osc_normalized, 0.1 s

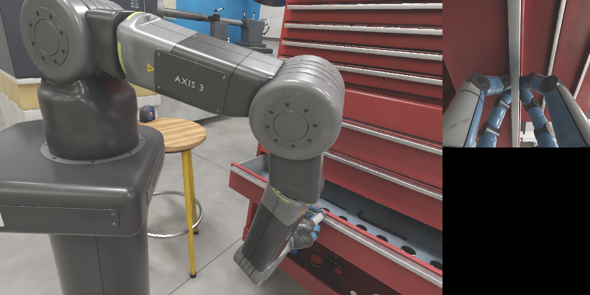R 155 -500 612, 66 -75 1, -53 -46 71, 8, tips 0 -12 145, 11 1 145, 1 11 145, -9 -1 145. Camera -409 -186 1035, 92 -7 -40, -4 -100 8

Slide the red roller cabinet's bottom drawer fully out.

[-0.062, 0.072, 0.000, 0.000, 0.000, 0.000, 1.00, 0.000, 0.000, 0.000, 0.000, 0.000, 0.000, -0.001, 0.000, 0.006, 0.000, 0.007, 0.000]
